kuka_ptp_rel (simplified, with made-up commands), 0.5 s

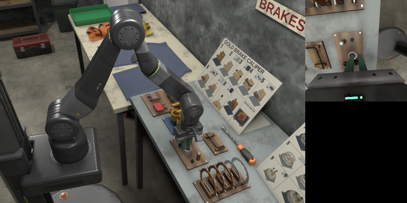R joints 4 42 93 0 44 -104, 527 -95 58, 1 0 -100, -99 -17 -1, 13. Torso joints 490. Base. Camera 196 -799 970, 19 73 -66, 97 -23 2

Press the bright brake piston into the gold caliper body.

PTP_REL {A1 -0.05, A2 1.89, A3 0.10, A4 -0.33, A5 -1.72, A6 0.23}
